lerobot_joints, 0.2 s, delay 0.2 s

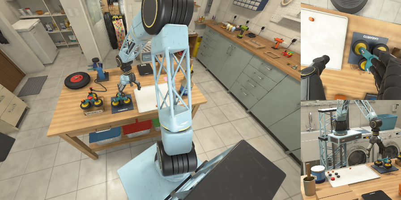R joints 26 29 22 111 -15 42 -72, 659 -84 1036, 1 0 -100, 21 98 0, 126, tips 0 -77 177, 30 73 178, 0 72 178, -30 73 178. Torso joints 563. Camera 4 159 1711, 54 -37 -76, -56 -83 0
{"j1.pos": 25.9, "j2.pos": 28.6, "j3.pos": 22.3, "j4.pos": 111.4, "j5.pos": -15.5, "j6.pos": 42.5, "j7.pos": -72.3, "grip.pos": 83, "thumb_x.pos": 0.0, "thumb_y.pos": -77.1, "thumb_z.pos": 176.5, "index_x.pos": 30.3, "index_y.pos": 73.5, "index_z.pos": 178.4, "middle_x.pos": 0.0, "middle_y.pos": 72.5, "middle_z.pos": 178.3, "ring_x.pos": -30.3, "ring_y.pos": 72.9, "ring_z.pos": 178.2, "t1.pos": 563.3}

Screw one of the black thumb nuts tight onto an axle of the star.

{"j1.pos": 37.8, "j2.pos": 27.6, "j3.pos": 24.9, "j4.pos": 114.7, "j5.pos": -17.1, "j6.pos": 41.2, "j7.pos": -87.8, "grip.pos": 66, "thumb_x.pos": 0.0, "thumb_y.pos": -66.4, "thumb_z.pos": 175.6, "index_x.pos": 30.3, "index_y.pos": 55.8, "index_z.pos": 178.4, "middle_x.pos": 0.0, "middle_y.pos": 54.9, "middle_z.pos": 178.2, "ring_x.pos": -30.3, "ring_y.pos": 55.1, "ring_z.pos": 178.1, "t1.pos": 562.7}
